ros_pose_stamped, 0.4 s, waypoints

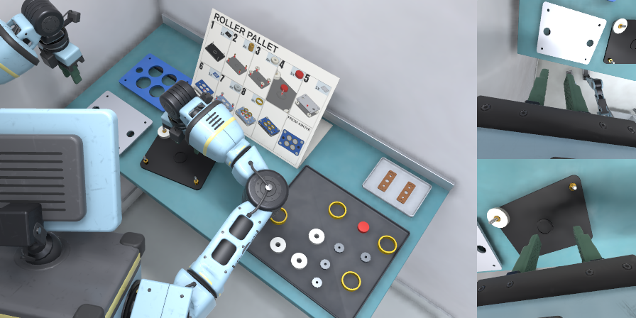R 562 -152 94, 1 0 -100, -36 -93 -1, 53. L 622 159 252, 1 0 -100, -45 -90 -1, 27. Base. Camera -94 -442 1231, 48 11 -87, 19 -98 -2
right_pose: {position: {x: 0.5622, y: -0.1522, z: 0.0944}, orientation: {x: -0.983, y: 0.182, z: -0.004, w: 0.003}}
right_gripper: {position: 0.0532}
left_pose: {position: {x: 0.6223, y: 0.1587, z: 0.2518}, orientation: {x: -0.974, y: 0.229, z: -0.003, w: 0.002}}
left_gripper: {position: 0.0265}
base: {forward: 0.0000, left: 0.0000, turn_left: 0.000}

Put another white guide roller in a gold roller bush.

right_pose: {position: {x: 0.4749, y: -0.2687, z: 0.0924}, orientation: {x: -0.984, y: 0.178, z: 0.000, w: 0.001}}
left_pose: {position: {x: 0.6222, y: 0.1586, z: 0.2516}, orientation: {x: -0.974, y: 0.229, z: -0.003, w: 0.002}}
base: {forward: 0.0001, left: 0.0000, turn_left: 0.000}
